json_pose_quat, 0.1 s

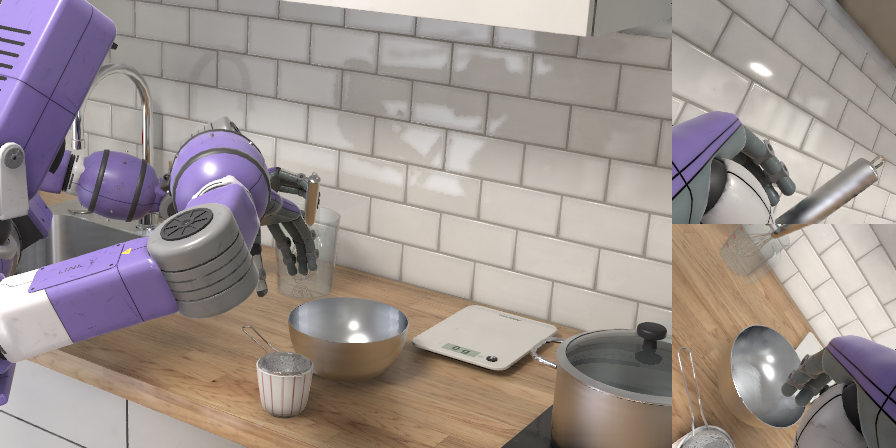R 481 65 200, 23 -18 -96, 58 81 -1, 84, tips 15 -3 124, 21 96 125, 4 96 126, -12 97 122. L 581 474 182, 78 -57 -27, -62 -62 -49, 32, tips 15 -23 124, 21 -70 126, 4 -70 125, -13 -71 122. Camera 282 -1371 730, 18 94 -30, 98 -18 4
{"right": {"position": [0.481, 0.065, 0.200], "rotation": [0.136, 0.300, 0.943, -0.051], "gripper": 0.084, "thumb": [0.015, -0.003, 0.124], "index": [0.021, 0.096, 0.125], "middle": [0.004, 0.096, 0.126], "ring": [-0.012, 0.097, 0.122]}, "left": {"position": [0.581, 0.474, 0.182], "rotation": [0.030, 0.667, -0.436, 0.603], "gripper": 0.032, "thumb": [0.015, -0.023, 0.124], "index": [0.021, -0.070, 0.126], "middle": [0.004, -0.070, 0.125], "ring": [-0.013, -0.071, 0.122]}}

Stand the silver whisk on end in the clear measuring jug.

{"right": {"middle": [0.004, 0.096, 0.125]}, "left": {"position": [0.578, 0.476, 0.183], "gripper": 0.033, "thumb": [0.015, -0.021, 0.124], "index": [0.021, -0.071, 0.126], "middle": [0.004, -0.071, 0.125], "ring": [-0.013, -0.072, 0.122]}}
